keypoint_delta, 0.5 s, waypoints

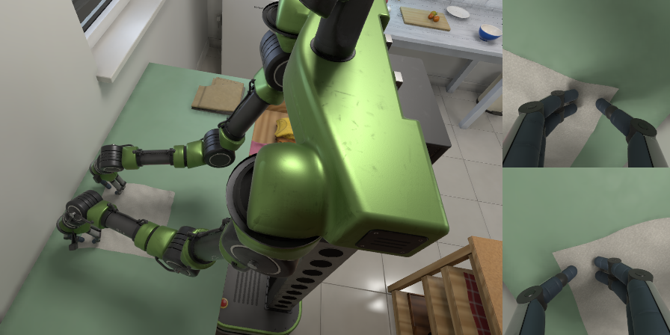R -438 1030 593, 1 100 0, 95 -1 -31, 25, tips 0 -22 146, 12 20 147, -12 20 147. L -470 1030 387, 1 100 0, -98 1 -18, 25, tips 0 23 146, 12 -20 146, -12 -20 147. Base. Camera 1190, 8 82 57, 100 -9 0

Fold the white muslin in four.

R520469500495501502507500499t500497500i500503500m500503500 L521469496498501500506501503t500502500i500497500m500497500 B500500500
